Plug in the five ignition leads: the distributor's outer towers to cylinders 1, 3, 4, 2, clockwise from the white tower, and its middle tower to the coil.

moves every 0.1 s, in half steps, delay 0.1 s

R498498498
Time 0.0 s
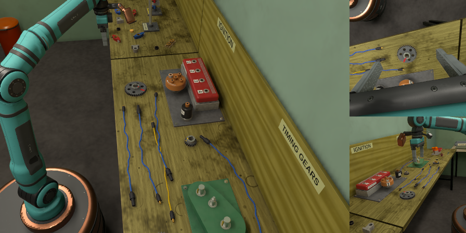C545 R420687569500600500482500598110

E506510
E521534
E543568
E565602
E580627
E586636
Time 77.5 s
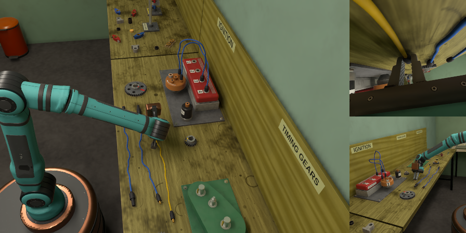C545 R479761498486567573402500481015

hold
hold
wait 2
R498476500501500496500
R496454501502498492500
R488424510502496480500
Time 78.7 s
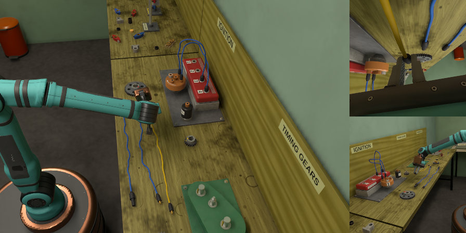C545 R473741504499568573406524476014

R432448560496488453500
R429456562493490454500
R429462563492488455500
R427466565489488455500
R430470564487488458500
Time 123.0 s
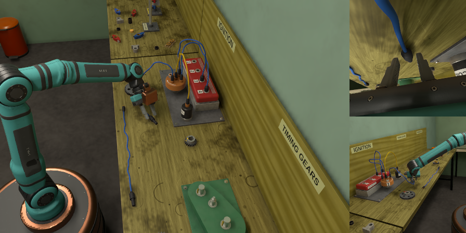C545 R477758507540576449579500562034

hold
hold
hold
R497500500500500500465
R496504502
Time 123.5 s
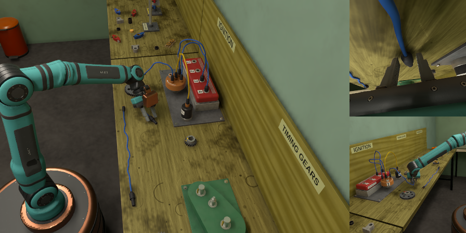C545 R477760506540577449579500562034

hold
hold
hold
hold
R497486500499494504500
R499468502495486506500
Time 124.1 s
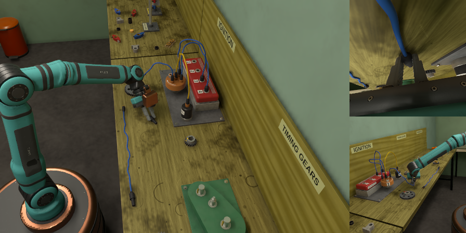C545 R477760507540576449579500562019

R498440503491476511500
R498422506486470514500
R496414510484466518500
R496418518482464518500
R495426524481462517500
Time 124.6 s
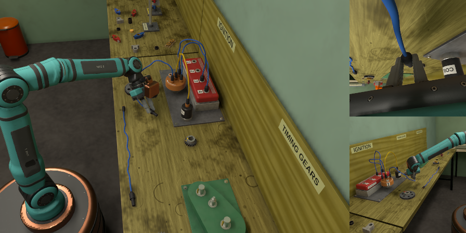C545 R477747509542576450565514575019

R494436531480460519500
R493446535480462520500
R491452539479462520500
R491458541480462518500
R488464545480462518500
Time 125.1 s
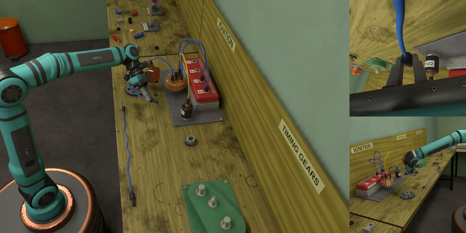C545 R475735516545575451538534586019

R489468549479462517500
R489474552478462518500
R489478554480462518500
R488482555479462518500
R490484555480462518500
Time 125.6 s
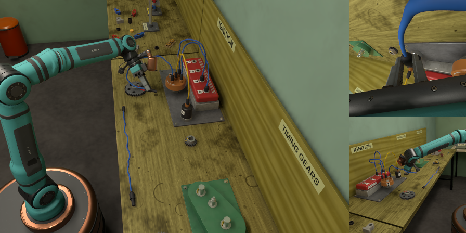C545 R473729527549573453507551586019

R492484556479462519500
R498484554479462517500
R500482552478462518500
R506482550477462516500
R509482550477464516500
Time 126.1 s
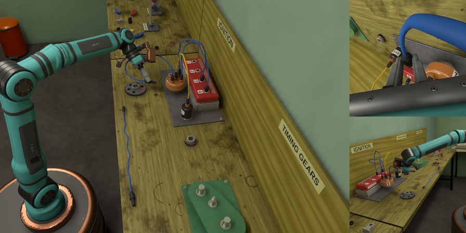C545 R473726540552573455476563574019

R511482549477464517500
R515482547477464516500
R517482545477464514500
R518480540479466515500
R515484532484474512500
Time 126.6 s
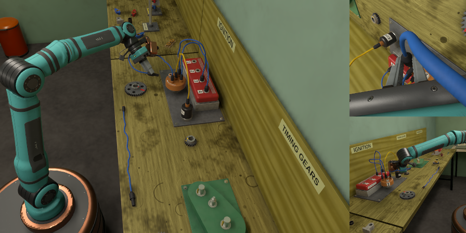C545 R475723549555571457452569554019

R511488520488480508500
R505492509
hold
hold
hold
R502494506495494503500
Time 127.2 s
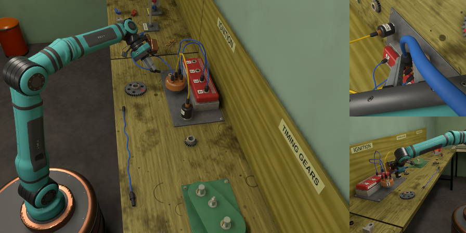C545 R478721554556571458442570541019

R508492514492488506500
R517488525485478510500
R525484532481472512500
R529480536477466513500
R532478538475464513500
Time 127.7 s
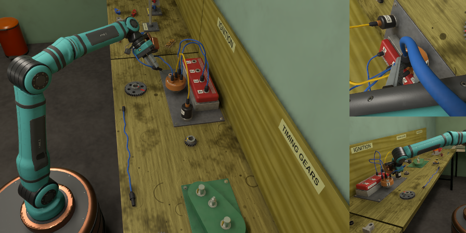C545 R480720558557571459435570529019

R537478538475464513500
R540476538475464514500
R542478538474464514500
R544478538473462514500
R545478536474464513500
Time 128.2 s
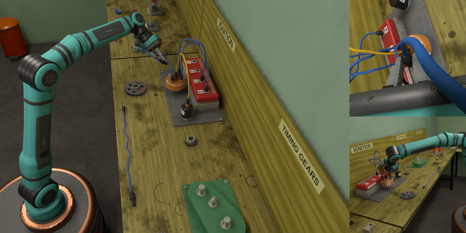C545 R490716568560570461423563494019

R546478536474464513500
R548480535475464513500
R548482535473462513500
R548482531474464514500
R550484530473464512500
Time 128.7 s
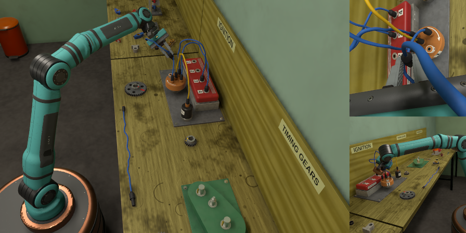C545 R500712575563569464423550461019

R551486528474464511500
R553488529473462509500
R554490527473462510500
R558496527474462510500
R565502524476460508500
